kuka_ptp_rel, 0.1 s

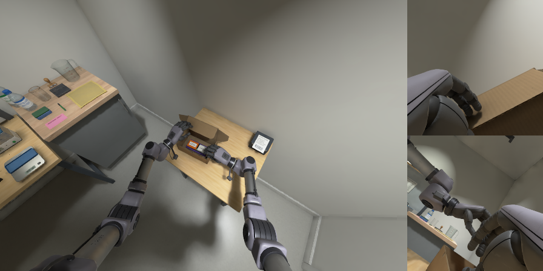R joints 23 -6 53 92 -69 -105, 534 58 111, 25 78 -57, 18 54 82, 24, tips 15 28 124, 22 66 125, 5 66 125, -13 67 122, -32 68 109. L joints 13 13 75 116 -32 -94, 640 190 178, 72 -48 -51, -50 15 -85, 39, tips 15 -21 124, 23 -74 126, 5 -76 125, -14 -78 122, -34 -75 109. Torso joints 579. Base. Head 12 60. Camera 226 14 875, 49 10 -87, 21 -98 0

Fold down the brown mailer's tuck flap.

R: GRIP(42.5)
L: PTP_REL {A1 0.19, A2 -0.80, A3 0.41, A4 -5.82, A5 0.45, A6 4.87}
L: GRIP(39.7)
